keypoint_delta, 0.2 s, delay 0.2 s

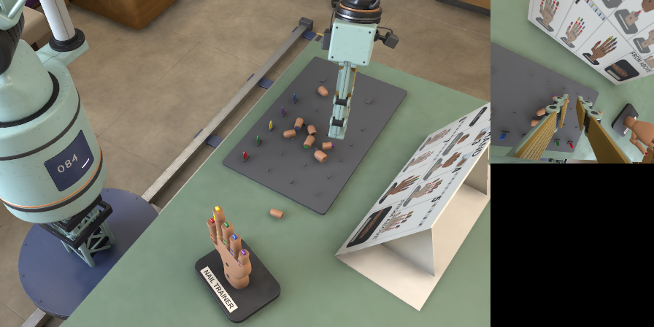R 168 848 789, -10 94 -33, -27 -34 -90, 23. Base. Camera 968, -4 78 63, 100 5 0

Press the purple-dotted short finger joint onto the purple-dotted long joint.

R521526496483501557500521549 B500500500
